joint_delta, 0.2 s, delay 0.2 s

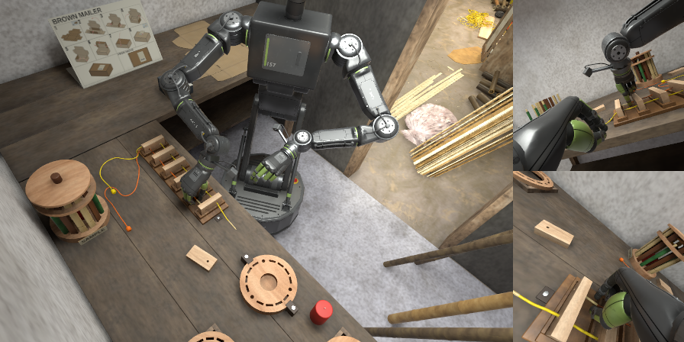R joints 68 29 -82 79 34 -82 91, 606 -189 37, 1 1 -100, 81 -58 0, 5, tips 15 33 124, 15 61 126, 6 44 74, -10 40 66, -22 39 59. L joints 55 39 -91 112 157 40 -76, 490 -8 78, 41 -49 -77, -76 28 -58, 0, tips 16 -41 124, 24 -50 125, 6 -50 125, -10 -41 60, -22 -40 55. Torso joints 456. Base. Camera 1202 59 1001, -63 -6 -77, -20 97 9

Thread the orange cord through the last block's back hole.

R501499500500503497498495t501505500i501494500m500499501r500500499l501499500 Lt500498499i500502499m500501499l500500500 B500500500
